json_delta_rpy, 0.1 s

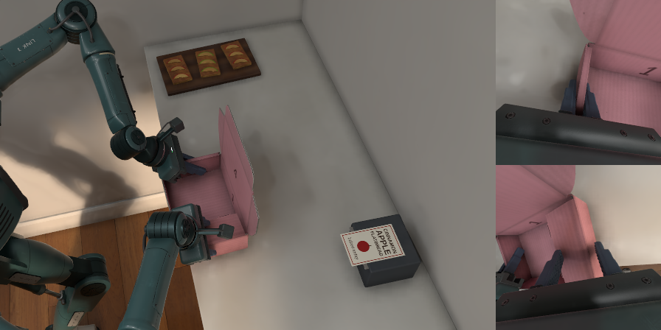R 492 -95 920, 35 32 -88, -2 -94 -35, 54. L 517 123 880, 70 3 -72, 2 -100 -2, 9. Base. Camera 438 -666 1932, 15 58 -80, 97 -26 -1

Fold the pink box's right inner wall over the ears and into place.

{"right": {"position": {"x": 3.2, "y": -1.2, "z": -5.1}, "rotation": {"roll": -3.1, "pitch": -2.0, "yaw": -0.4}}, "left": {"grip": 0.01}}
